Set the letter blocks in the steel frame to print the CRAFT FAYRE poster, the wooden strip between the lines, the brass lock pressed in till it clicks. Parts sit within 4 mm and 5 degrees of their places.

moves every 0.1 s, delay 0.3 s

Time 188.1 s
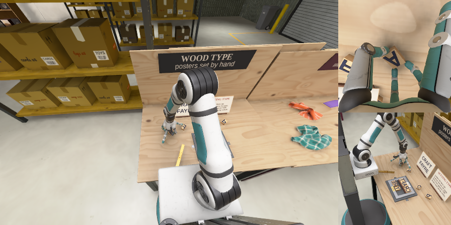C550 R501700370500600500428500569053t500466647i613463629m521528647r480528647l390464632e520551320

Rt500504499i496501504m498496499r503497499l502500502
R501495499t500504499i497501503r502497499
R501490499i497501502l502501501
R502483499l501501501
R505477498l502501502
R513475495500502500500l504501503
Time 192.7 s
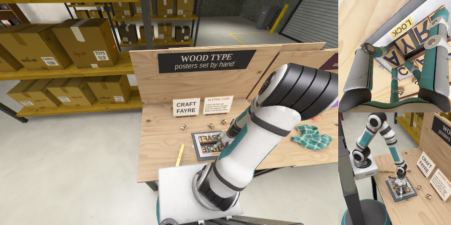C550 R594690335500600500491500600052t500466647i605466636m520527647r480528647l398467638e565537296

R499510499
R497506499
R496503499
R496501499
R496500498
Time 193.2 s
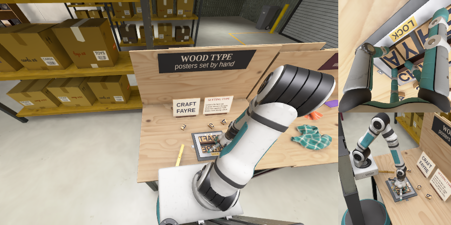C550 R593696334500600500491500600052t500466647i605466636m520527647r480528647l398467638e568541301

R496500498
R496499498
R496499498
R497499498
R497500499
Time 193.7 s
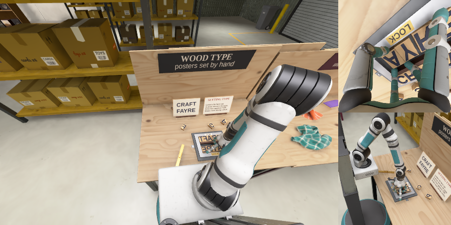C550 R591697334500600500491500600052t500466647i605466636m520527647r480528647l398467638e568541302

R497500499
hold
hold
hold
Rt500502499m499498499r501498499
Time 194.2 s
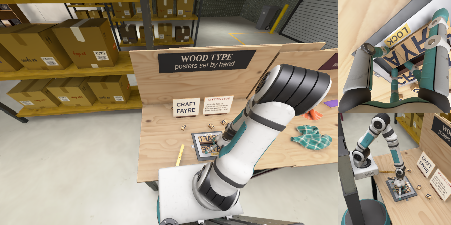C550 R590697333500600500491500600052t500466647i605466636m520527647r480528647l398467638e567541302

R500498499t500499500i501500500m500499500r500499500
Rm500501500r500501500
Rm501501500r499501500
R500497500t500499500i500500501m501501500r499502500
R500493500m501501500
R500486499t500498500m501502500r499502500
R500482499i503499497r499501500l495498496
R500482499l492497494
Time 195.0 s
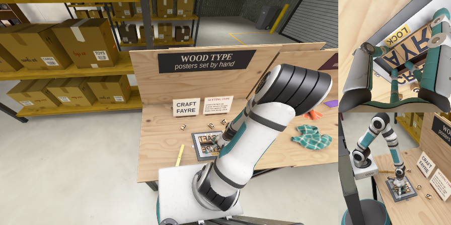C550 R590697333500600500491500600055t500465647i606466635m521528647r479529647l398467638e567540301

R500485499i507497494l492497494
R500491500i507497494l494498495
R500496500l496499496
Ri504499496
Rl498499498
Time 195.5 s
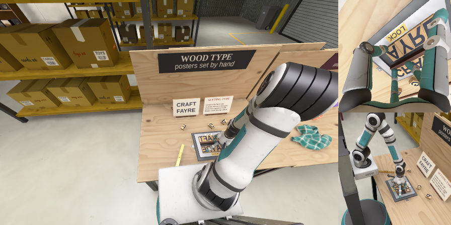C550 R590689333500600500491500600058t500463647i606466636m522530647r478530647l392465633e562536295

hold
Ri504499496
Ri504499496 B499500500
B491500500
B476501500
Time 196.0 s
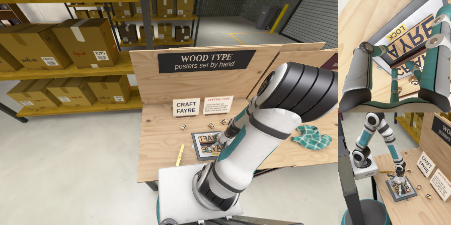C550 R590688333500600500491500600059t500463647i609465632m522530647r478530647l387463629e562536294

B460501500
B451502500
B450502500
B456501500
B468500500
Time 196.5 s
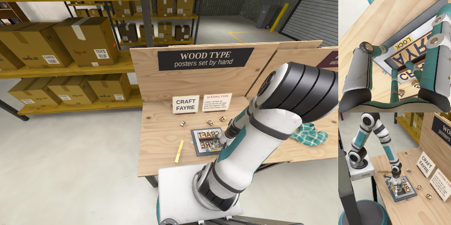C550 R590688332500600500491500600059t500463647i610465632m522530647r478530647l387463629e562535295

B485500500
hold
hold
hold
hold
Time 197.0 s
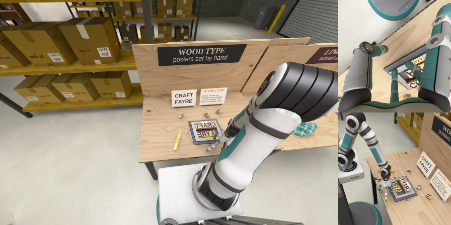C549 R589687334500600500491500600059t500463647i610465632m522530647r478530647l387463629e561536296

hold
hold
R500499500
hold
hold
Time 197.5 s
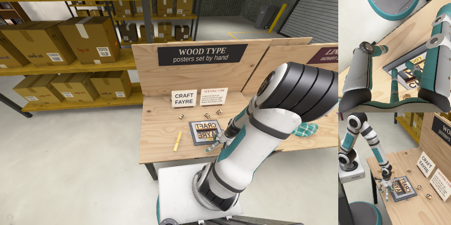C550 R590688333500600500491500600059t500463647i610465632m522530647r478530647l387463629e562536294

R497499503500501500500
R493498508500502500500t500498500m501501500r499501500
R485498518500504500500
R477498528500507500500t500499500
R469499537500510500500
R465499543501511500500
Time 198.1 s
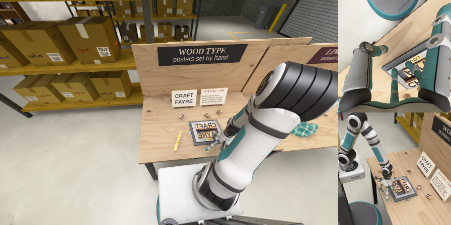C550 R588687335500600500493500600059t500462647i610465632m522530647r478530647l387463629e561536294

R462499546501512500500
R462499547501512501500
R462500547500512501500
R462500547500512501500
R461499547501512500500
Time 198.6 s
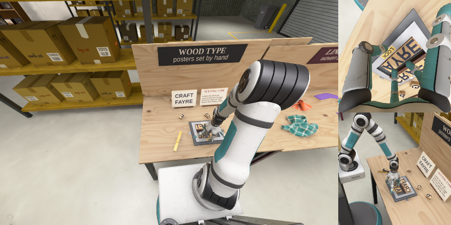C550 R572687356501600500511500599061t500461647i610465632m523531647r477531647l387463629e554538304

R461499547501512500500
R462499546501512501500
R463499546501512501500
R464500545501511501500
R465502542501510501500
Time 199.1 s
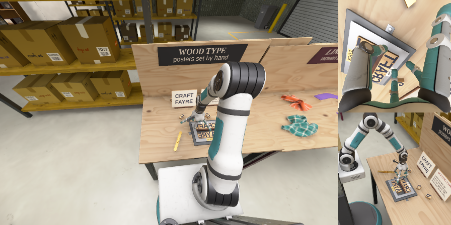C550 R551687382501600499533500594061t500461647i610465632m523531647r477531647l387463629e545545317

R472505533501509500500
R480507524501507500500
R489507514
R496507506500501501500
R500505501
